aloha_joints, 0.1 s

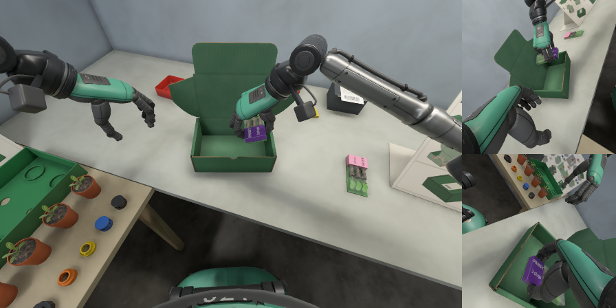R joints 69 44 -61 108 80 -75 -33, 475 -84 140, 14 -17 -98, 8 98 -16, 51, tips 13 10 124, 23 76 126, 6 76 126, -10 43 56, -22 42 51. L joints 33 48 -10 122 75 -90 -15, 443 197 199, 0 0 -100, -57 82 0, 56, tips 15 -11 124, 21 -83 125, 4 -83 125, -12 -83 121, -28 -86 109. Torso joints 241. Base. Head -3 46. Camera 134 -4 504, 60 -4 -80, -5 -100 1
[0.580, 0.831, -0.171, 2.121, 1.312, -1.579, -0.257, 0.59, 0.015, -0.011, 0.124, 0.021, -0.083, 0.125, 0.004, -0.083, 0.125, -0.012, -0.083, 0.121, -0.028, -0.086, 0.109, 1.197, 0.776, -1.066, 1.885, 1.398, -1.309, -0.573, 0.53, 0.013, 0.010, 0.124, 0.023, 0.076, 0.126, 0.006, 0.076, 0.126, -0.010, 0.043, 0.056, -0.022, 0.042, 0.051, 0.241, 0.000, 0.000, 0.000, -0.052, 0.804]

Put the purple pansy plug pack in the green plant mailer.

[0.580, 0.830, -0.171, 2.121, 1.312, -1.579, -0.256, 0.59, 0.015, -0.012, 0.125, 0.021, -0.082, 0.126, 0.004, -0.083, 0.125, -0.012, -0.084, 0.121, -0.028, -0.086, 0.109, 1.145, 0.778, -1.090, 1.875, 1.355, -1.256, -0.594, 0.38, 0.014, 0.023, 0.123, 0.022, 0.070, 0.125, 0.006, 0.070, 0.124, -0.010, 0.043, 0.055, -0.021, 0.041, 0.052, 0.241, 0.000, 0.000, 0.000, -0.053, 0.804]
